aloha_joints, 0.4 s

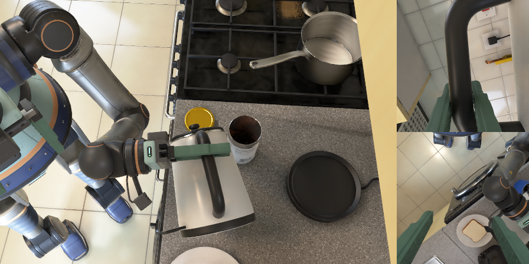R joints 156 -12 -123 52 -14 104 -127, 343 64 454, 0 0 -100, 0 100 0, 80. L joints 24 12 -27 128 -67 -95 118, 459 329 299, 60 80 4, -13 15 -98, 23. Torso joints 424. Camera 635 120 944, -33 28 -90, 66 75 -1
[0.413, 0.212, -0.473, 2.240, -1.166, -1.663, 2.054, 0.28, 2.723, -0.215, -2.145, 0.916, -0.245, 1.810, -2.209, 1.00, 0.424]

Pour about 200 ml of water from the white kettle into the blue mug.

[0.417, 0.203, -0.465, 2.257, -1.167, -1.665, 2.059, 0.01, 2.727, -0.210, -2.144, 0.927, -0.244, 1.805, -2.207, 1.00, 0.424]
